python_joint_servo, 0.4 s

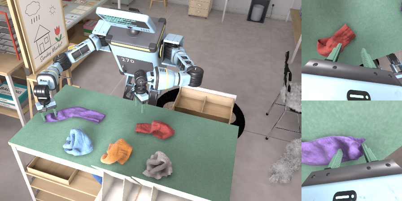R joints 97 36 -65 55 72 -92 -32, 635 -363 816, -3 3 -100, 74 -67 -5, 60. L joints 122 42 -88 107 93 -93 25, 492 185 948, 1 0 -100, -65 -76 -1, 60. Torso joints 390. Base. Camera 1681 620 2019, -74 -23 -63, -33 94 4
right.servo_j([1.700, 0.628, -1.134, 0.963, 1.251, -1.597, -0.564])
right.gripper.move(0.060)
left.servo_j([2.122, 0.725, -1.542, 1.861, 1.626, -1.622, 0.432])
left.gripper.move(0.060)
torso.move(0.390)
base.move(0.000, 0.000, 0.000)

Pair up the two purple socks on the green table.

right.servo_j([1.685, 0.637, -1.131, 0.996, 1.257, -1.603, -0.542])
right.gripper.move(0.045)
left.servo_j([2.122, 0.724, -1.542, 1.859, 1.626, -1.622, 0.431])
